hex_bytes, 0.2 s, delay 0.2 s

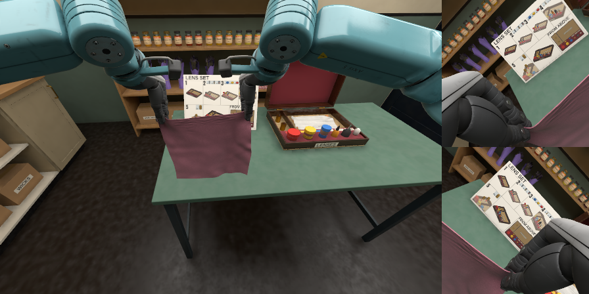R 65 227 381, 0 100 1, -9 -1 100, 0, tips 13 39 125, 19 51 126, 4 49 124. L -146 226 363, 0 100 0, 9 0 -100, 0, tips 15 -41 125, 23 -47 125, 5 -47 126. Base. Head -5 42. Camera 595, 0 67 74, 100 0 0

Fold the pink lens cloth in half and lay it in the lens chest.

800800800800800800FFF800800800800800800800800800800800800800800800FFF800800800800800800800800800864751800800800
